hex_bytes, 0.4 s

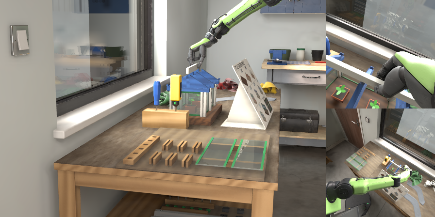R 159 211 2140, -7 97 -23, -96 -1 26, 7, tips 15 35 125, 24 57 126, 7 57 126, -10 37 62. Base. Camera 451, 0 19 98, 100 0 0

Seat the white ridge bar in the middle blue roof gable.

7ED7F0817800800800FFF800800800800800800800800800800800800800800800
